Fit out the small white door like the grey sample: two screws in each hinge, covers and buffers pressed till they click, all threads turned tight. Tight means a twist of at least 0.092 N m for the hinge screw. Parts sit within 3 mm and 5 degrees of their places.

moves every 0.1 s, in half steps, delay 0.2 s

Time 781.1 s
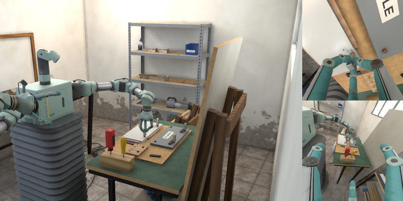C517 R383602557561529574573517434142t500418647i571541647m429541647e313644525 L488696710494600504592507461009t500509643i513495645m486494645e445628760

hold
L496504501500500500500
Lt500490495
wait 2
L498502502500502500500
L496502501500504500500
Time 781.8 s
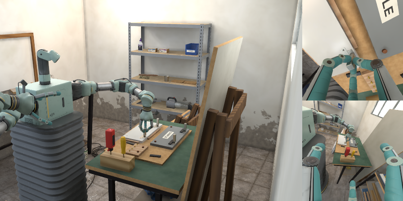C517 R383602557561529574573517434142t500418647i571541647m429541647e313644525 L488696710494600504592507461009t500509643i513495645m486494645e445628761

hold
hold
hold
Lt500494497i481507489m519507489
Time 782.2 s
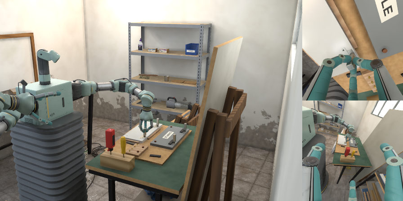C517 R383602557561529574573517434142t500418647i571541647m429541647e313644525 L488696710494600504591507459009t500509643i513495645m486494645e445628761

Lt500513506i495499500m505499500
Lt500540510i526481508m480485507
Lt500563505i550467504m454470505
Lt500558498i546472502m453471502
Li532482497m466481498
Lt500516495i520489494m477488494
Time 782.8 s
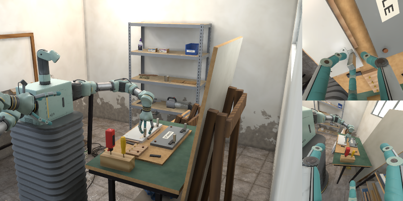C517 R383602557561529574573517434142t500418647i571541647m429541647e313644525 L488697710494600504591507459085t500556653i543474653m460476653e445629761

Lt500506498i512493496m487493496
Lt500502500
Lt500501500
Lt500501500
